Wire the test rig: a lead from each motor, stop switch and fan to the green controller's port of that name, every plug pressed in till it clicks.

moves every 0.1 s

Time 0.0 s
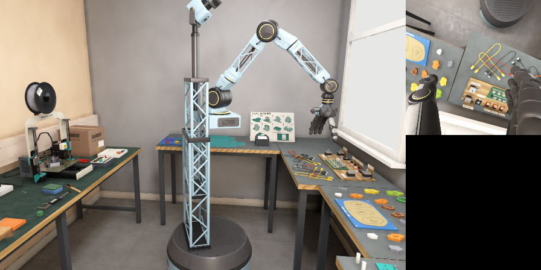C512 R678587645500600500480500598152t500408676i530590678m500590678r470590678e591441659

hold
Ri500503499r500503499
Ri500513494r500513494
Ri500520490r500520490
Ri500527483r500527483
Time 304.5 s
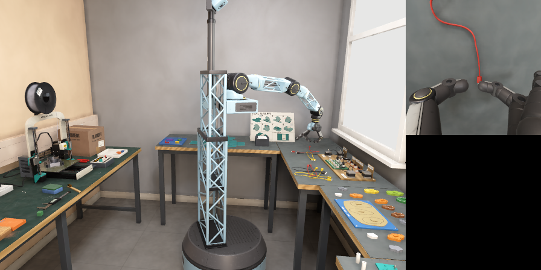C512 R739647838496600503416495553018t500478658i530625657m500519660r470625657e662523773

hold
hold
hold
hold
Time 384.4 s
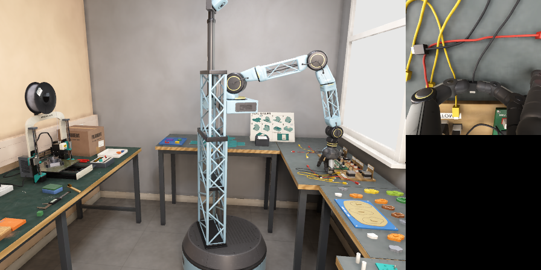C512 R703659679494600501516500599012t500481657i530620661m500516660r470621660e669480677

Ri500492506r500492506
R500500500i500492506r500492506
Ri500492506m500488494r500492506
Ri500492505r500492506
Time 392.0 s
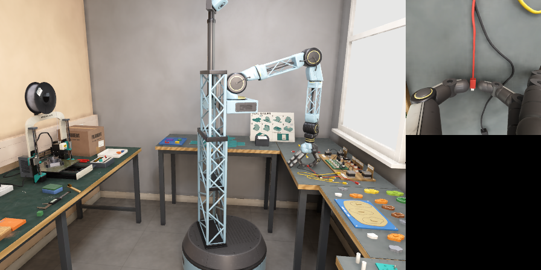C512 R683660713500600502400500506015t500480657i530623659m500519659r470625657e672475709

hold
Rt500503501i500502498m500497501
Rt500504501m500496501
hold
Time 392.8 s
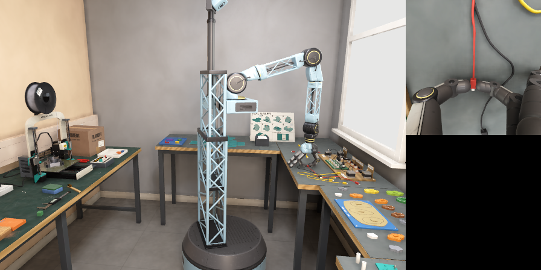C512 R683660713500600502400499506008t500483657i530621660m500514659r470624658e672475708

Rt500506497i500492506m500490495r500492507
Rt500507497i500491507m500490495r500492506
Ri500490508r500492506
Ri500491507m500490496r500492506
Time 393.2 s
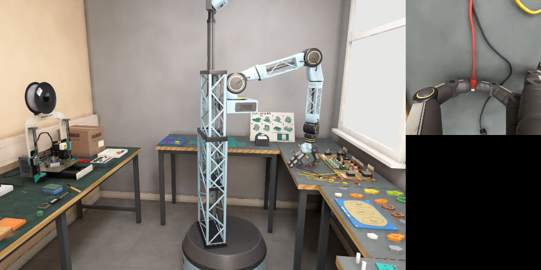C512 R682660713497600502400497506006t500484656i530618663m500513658r470617663e672475706

Ri500491507r500492506
R503500499
R503497499
R502490500i500491506r500492506
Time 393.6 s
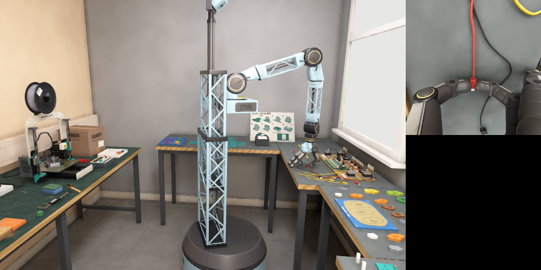C512 R683659713498600502400498506006t500484657i530614666m500513659r470613667e672474705

R501482500r500492505
R500481500
R500489500i500495503
Ri500494504r500495502
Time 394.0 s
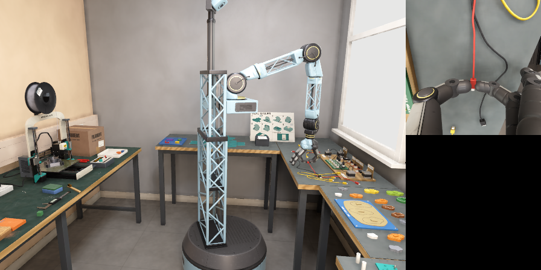C512 R683653713500600502400500506006t500484657i530606671m500513659r470605671e670468706

Ri500494503r500494503
Ri500497501m500489494r500494503
R492498498i500499500r500494503
R479495494i500496502r500495502
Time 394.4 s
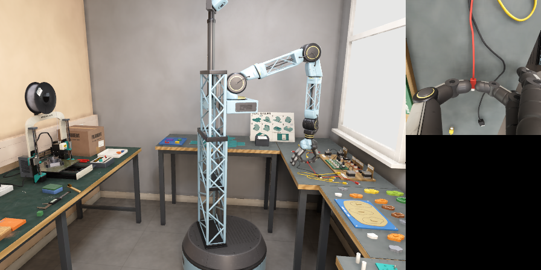C512 R680652712500600502400500506006t500484657i530601674m500513659r470598675e670468707

R466493490500499501500
R455495485499498502500e497494512
R451500481498498503500e500501514
R451505480498498503500e503509515
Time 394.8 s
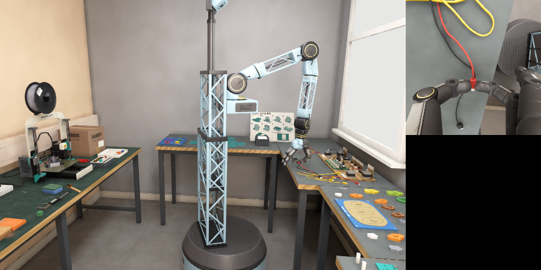C512 R662651705497600501400497503006t500484657i530597676m500513659r470595676e669466713

R462512484499498503500e507518513
R480521491e510526511
R496521497t500503499m500494498e508523507
Rt500499500m500499500e504511503
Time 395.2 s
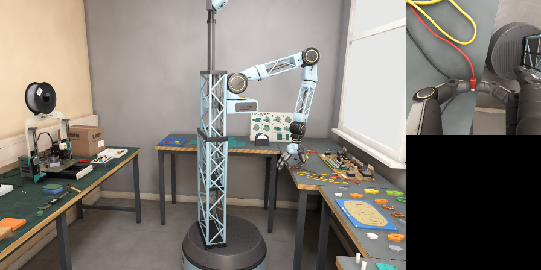C512 R654659702495600501400495502006t500483657i530597676m500513660r470595676e672475717

R500502500m500501500
hold
Rt500499499m500501499
hold
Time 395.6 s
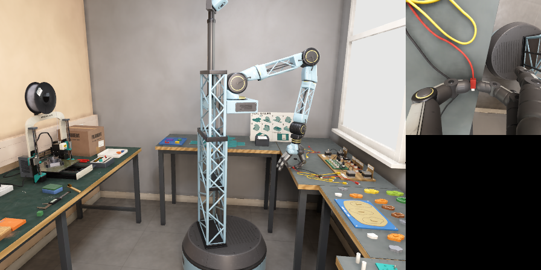C512 R654659702495600500400495502010t500482657i530597676m500515659r470595676e672475717

Rt500495500m500504500
Rm500504500
Rt500497500i500507497r500507497
Rt500499500i500515491m500502500r500515492
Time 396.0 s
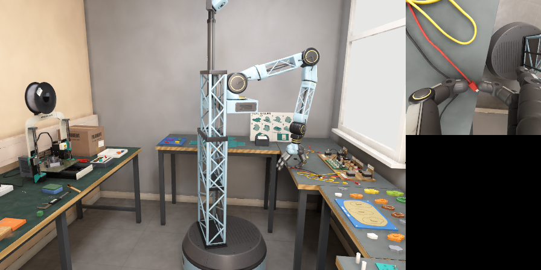C512 R654659702495600500400495502017t500478657i530602674m500519659r470599674e672475717

Rt500500501i500519487r500519489
Ri500516488m500501501r500516489
R500497500i500513490r500514490
R500493500i500508494r500510492
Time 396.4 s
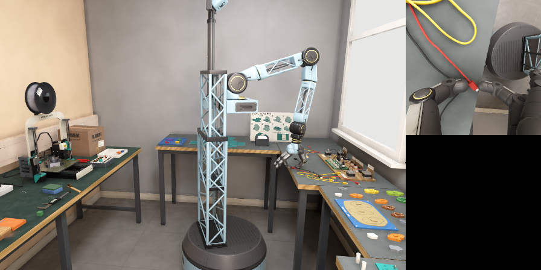C512 R654658702495600500400495502019t500478658i530621660m500520660r470621660e672475717

R500486500i500505496
R500480500r500502498
R500477501r500504496
R499477501i500502498
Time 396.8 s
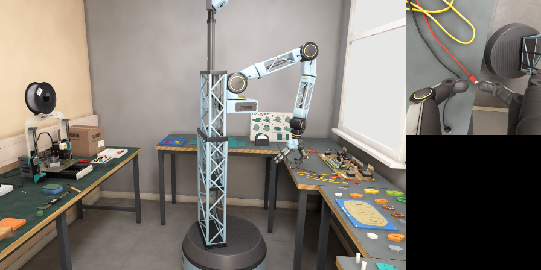C512 R654649702495600500400495502019t500478658i530622659m500520660r470622660e669467716

R500483500
hold
hold
hold
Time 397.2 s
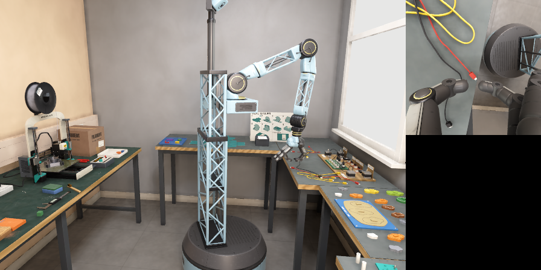C512 R654646702495600500400495502019t500478658i530622659m500520660r470622660e667462714

hold
R501496504497508502500
R504492509494516505500
R506489513491524506500
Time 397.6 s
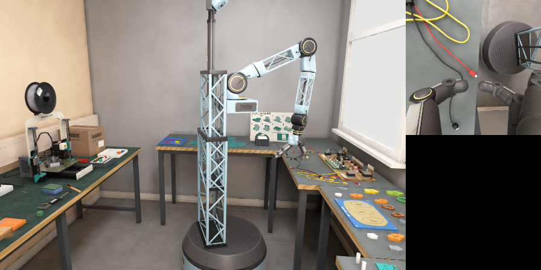C512 R655644704490599495402491518019t500478658i530622659m500520660r470622660e666460715

R507489514488529507500
R507490515486532506500
R508491515486533505500e495499535
R508493515485533504500e496503538
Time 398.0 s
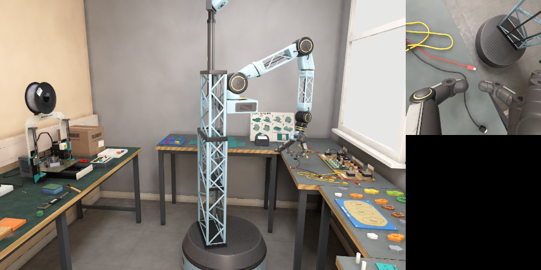C512 R658640710477596483423493563019t500478658i530622659m500520660r470622660e664457726

R508494515485532503500e496506538
R508495515485532502500e496508540
R507497515485532500500e496511538
R507498515484532499500
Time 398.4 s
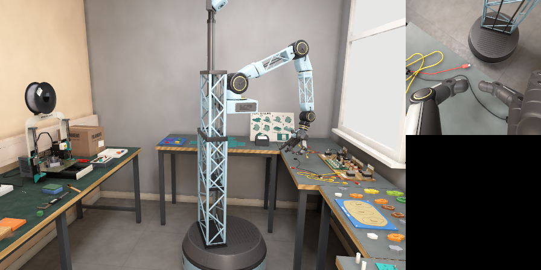C512 R661638716466591476462510592019t500478658i530622659m500520660r470622660e662461741

R508498515485532498500
R509498515486532497500
R509500515487533496500
R509500516488533495500
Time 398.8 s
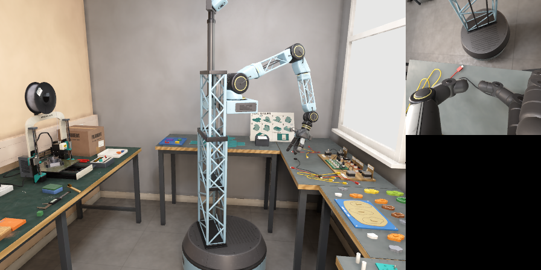C512 R664637723459588476511531594019t500478658i530622659m500520660r470622660e660465753

R509500516490534495500e498506512
R509500517494534494500e501502501
R510500517498535493500e503496489
R511500517503535493500e507491471
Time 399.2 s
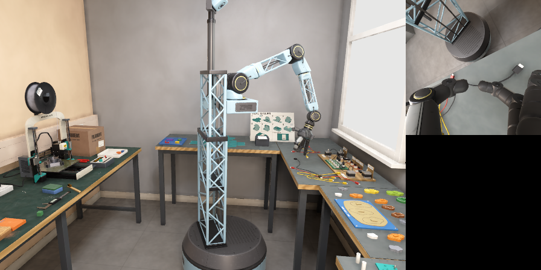C512 R668637731458590491559535573019t500478658i530622659m500520660r470622660e660466755

R510501518508533493500e510489456
R509502517513530494500e512491448
R509502516516526494500e512494446
R508504515519522494500e513500441
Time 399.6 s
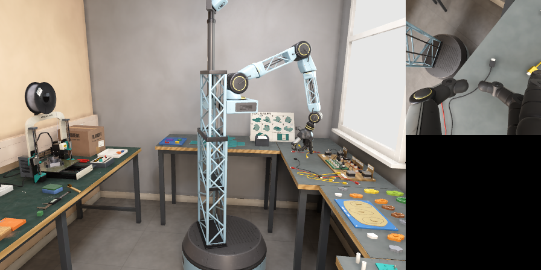C512 R672638740468592523587518546019t500478658i530622659m500520660r470622660e664463737

R508506514522519494500e514508436
R507509512524517493500e515518434
R506514511526515493500e516532437
R505519510527513492500e517546444
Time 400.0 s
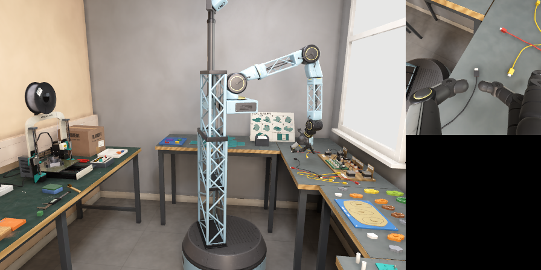C512 R676643746485579559596498526019t500478658i530622659m500520660r470622660e671470713

R505524506522510493500e514549446
R502525502515506495500
R499517499508503497500
R499507499
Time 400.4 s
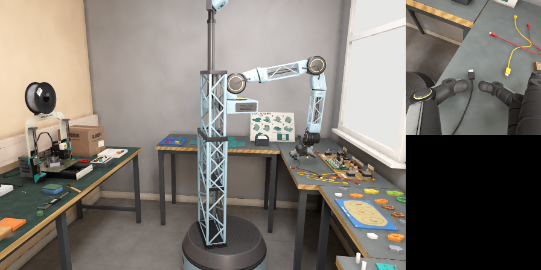C512 R677651748495568574598489517019t500478658i530622659m500520660r470622660e675488697

hold
hold
R498508507500496500500
R497515514500494500500
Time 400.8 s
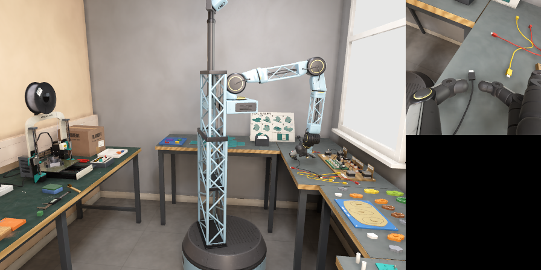C512 R676653750492567574597488521019t500478658i530622659m500520660r470622660e675489697

R497518514500495500500
R499514508
R499508503
Rr500503497
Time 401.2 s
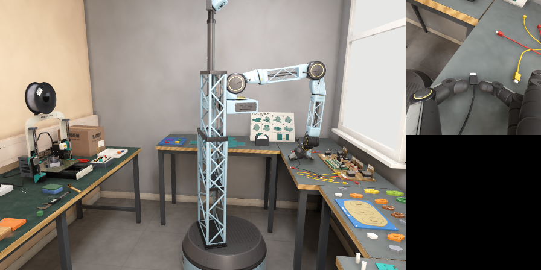C512 R676658753491567573596488523018t500478657i530622659m500520660r470623659e677495699

R500501500500500500500
Rr500503497
hold
Rt500501501i500502498m500498500
Rt500504501m500495500r500502498
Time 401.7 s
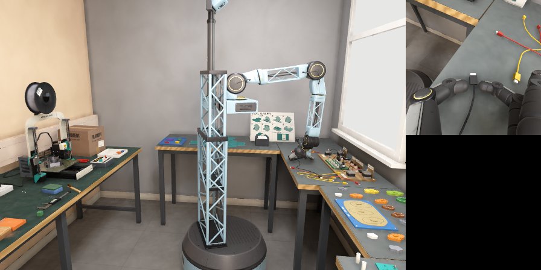C512 R676658753491567574596487523018t500478657i530622659m500520660r470623659e677495699

R501502500m500495500
Rt500504500m500495500
Rt500504500m500495500
Rt500499500m500499499
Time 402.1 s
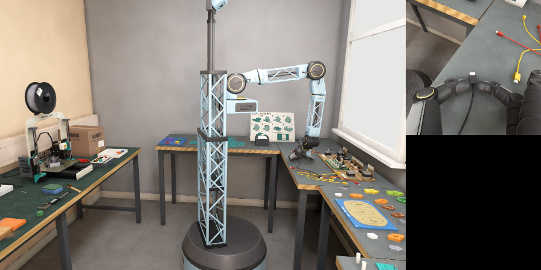C512 R676658753491567574596487523010t500482658i530621660m500515661r470622659e677495699

Rt500505496i500501499m500489493r500500499
Rt500512493i500498502m500479486r500497502
R500501500t500517489i500494505m500472480r500493505
Ri500492506r500491507
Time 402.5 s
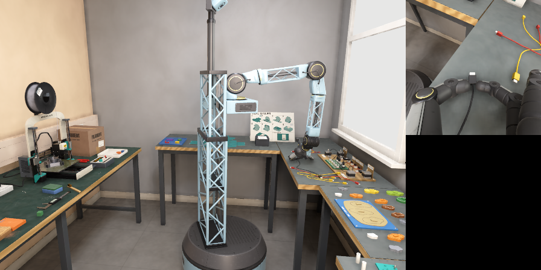C512 R676658753492567574596487523009t500482658i530619662m500514660r470620661e677495699

Rt500519488i500492506m500471480r500491507
R498498500i500494505r500491507
R498494500i500493504r500491507
R498489501i500496503
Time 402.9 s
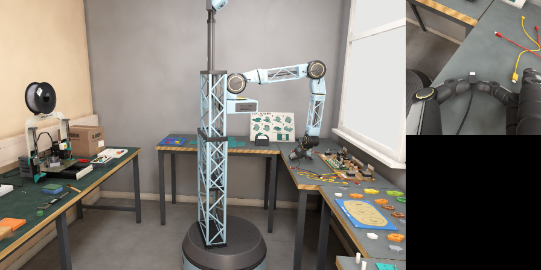C512 R676656753492567574596486523009t500482658i530609669m500514660r470612667e676494698

R499485501
R500489500t500518489m500473482r500498501
R500495499t500514491i500500499m500478486r500497502
Rt500511493i500498501m500483490r500496502
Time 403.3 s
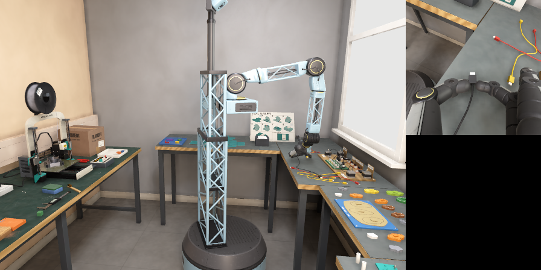C512 R676652753491567573596487523009t500482658i530606671m500514660r470607671e676490699

R500500500t500509494m500485492
R501499498499499500500i500495503r500499501
R506494490496498498500i500497502r500497501e498487509
R512489481490496495500
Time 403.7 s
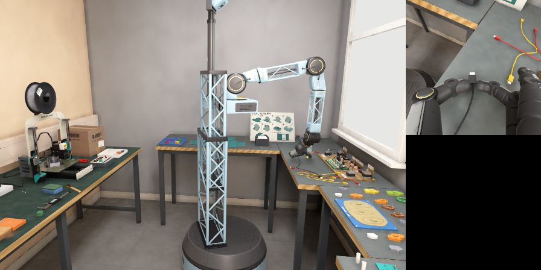C512 R677651751491569572596487525009t500482658i530602674m500514661r470604673e675487701

R516485475482492492500t500509495r500499500
R517482472474488489500t500510494i500501499m500484490r500497502
R518482474470486487500t500512493i500502499m500481488r500495502
R519484477470484487500t500514492i500501499m500478487r500496502e480459562
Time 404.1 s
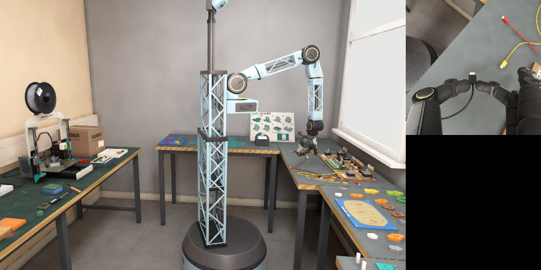C512 R684645739494590544588484544009t500482658i530603673m500514661r470599675e670469716

R520486477470483488500t500515490m500476484e479470566
R522487479470482488500t500517489i500501499m500473482r500498501e479479566
R525487480471481488500t500519488i500498501m500471479e480488562
R529488480472479487500e483495552
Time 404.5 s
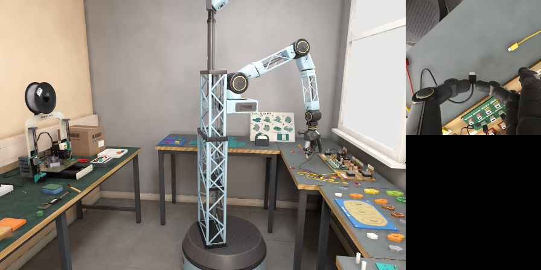C512 R694640728505600504571493571009t500482658i530604673m500514661r470596676e662459741

R533490480475478487500e492498520
R534492481478478486500i500498501r500499500e502499492
R533493482483481487500e509501469
R538494487488480485500e513502452
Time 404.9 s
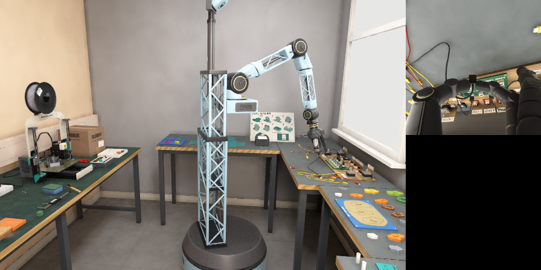C512 R708636720526594480546506588009t500482658i530601674m500514661r470595676e661458741

R536495489493483486500i500498501e513505452
R530497490497486487500e512507449
R529499491500487486500
R530500490502487486500
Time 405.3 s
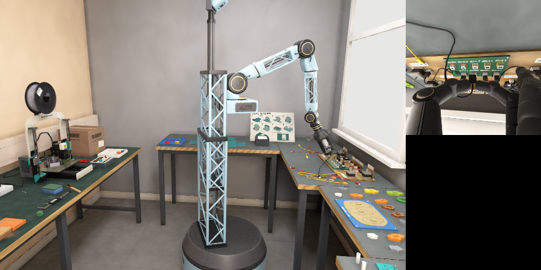C512 R723634716548586482527505596009t500482658i530599675m500514661r470595676e666461721

R531502489503487486500
R533507489505488486500i500499500m500469479
R532512489506489487500
R521520491504492492500
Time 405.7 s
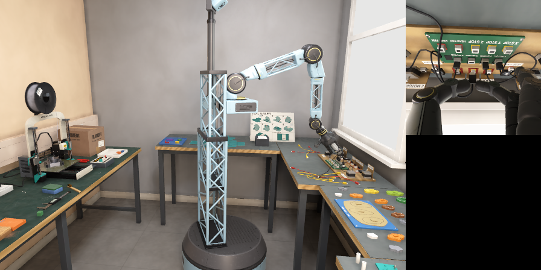C512 R737637712565576497510496599009t500482659i530598675m500514661r470595676e670471698

R509525496t500520487i500497501m500469478
R502518501
R499507501500500499500t500520488i500497501m500471480r500499500
Rt500516490i500495502m500475484r500496501
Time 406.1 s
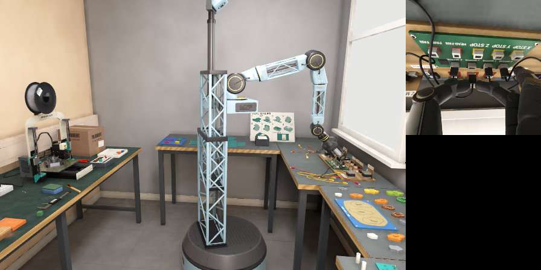C512 R740643712568574500507494600009t500482659i530595676m500514662r470594676e673479694

Rt500513493i500493503m500480488r500494502
Rt500511494i500497501m500483490r500497501
Ri500501500r500501500
Ri500503499r500503499
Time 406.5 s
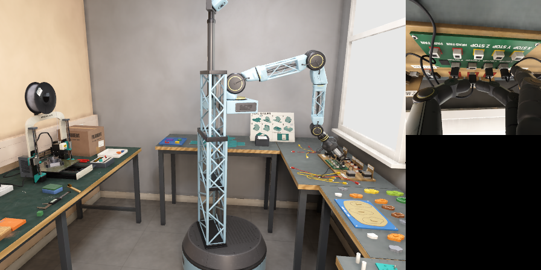C512 R740643711568573500507494600008t500482659i530591678m500514662r470591677e673479694

hold
hold
R500503500501499499500
R500506500502497499500
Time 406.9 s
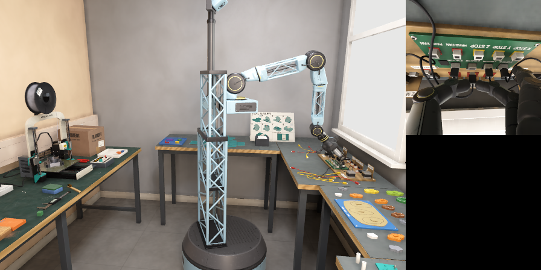C512 R740644712568573501506493600008t500482659i530593677m500514662r470593677e673480693

R500506500502498499500t500512493i500501499m500481489r500502499
Rt500511494m500483490
hold
hold
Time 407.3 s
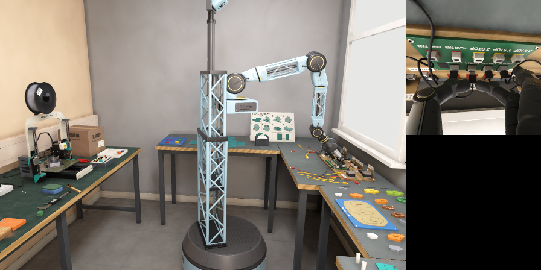C512 R740645712569572502505492600008t500482659i530594676m500514662r470594676e673482690

hold
R500500499500500501500
R499501499
R500502500
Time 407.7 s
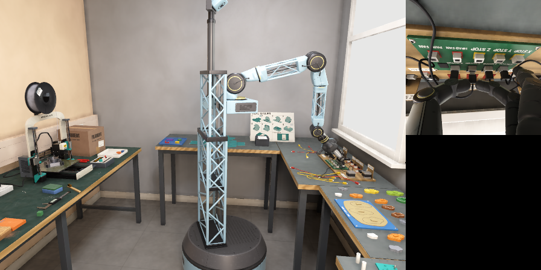C512 R739645711568573502505492600008t500482659i530594676m500514662r470594676e673482690

R500502500
R500502500
R500504500t500513492i500501500m500480487
Rt500515491m500477485
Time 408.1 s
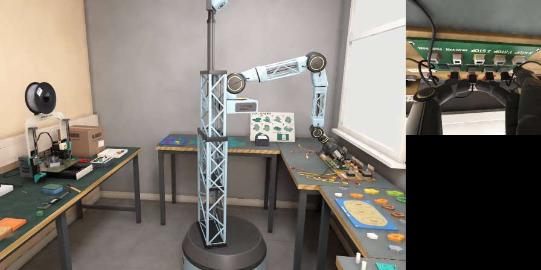C512 R739646711568573502505492600008t500482659i530595676m500514662r470594676e673483691

Rt500516490m500474483
Rt500518488m500472480
Rt500520487m500470478
Rt500521486m500468477
R500503500
R500505500501500501500
R500505500501500506500
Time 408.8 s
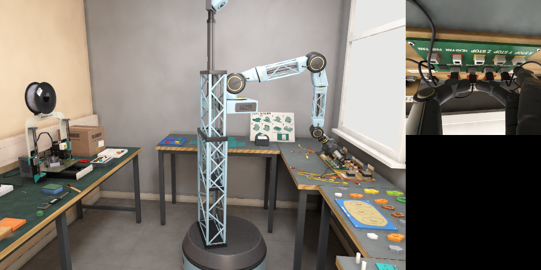C512 R739647711567574503505492600008t500482659i530595676m500514662r470594676e673483690

R501505500501500510500
R502504501502500512500
R501505500502500512500
R501507500
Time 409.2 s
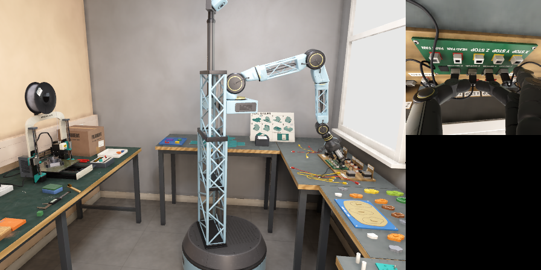C512 R740647711555583504507491599008t500483659i530595676m500514662r470594676e672478693

R500509501501499503500
R499511501
R499512501
R499512501
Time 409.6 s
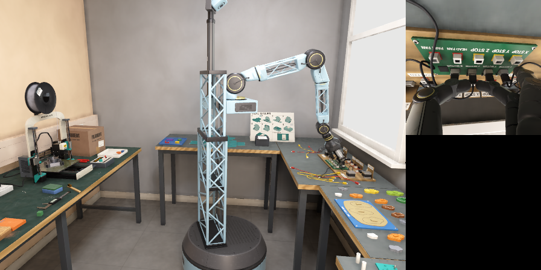C512 R740647711555583504506491599009t500483659i530595676m500515662r470594676e672478693

R499512501
hold
hold
hold
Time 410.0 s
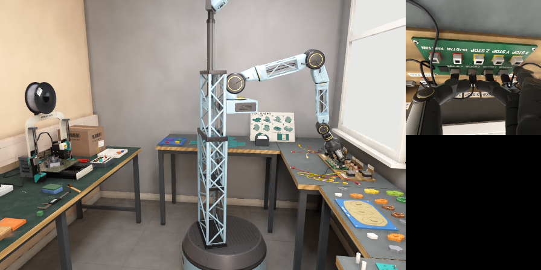C512 R740647711555583504506492599009t500483659i530595676m500515662r470594676e672478694

R499511500
R499512500
R499514501
hold
hold
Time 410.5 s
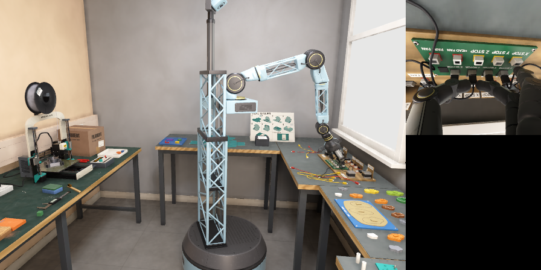C512 R740647711555583503506492599009t500483658i530595676m500515662r470594676e672479694

hold
R500505500
R501498500t500519488m500468477
R501496500t500514491i500506497m500475483r500508497
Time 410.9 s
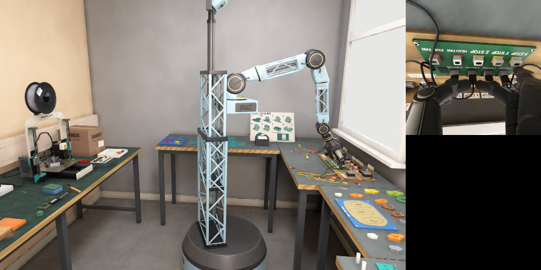C512 R739647712554584504506491599008t500483659i530595676m500515663r470594676e672478694

R501496500501500500500t500505496i500519489m500490492r500517491
Rt500498499i500522486m500502497r500522487
Rt500497499m500503497r500519487
Rt500496500i500512491r500514489
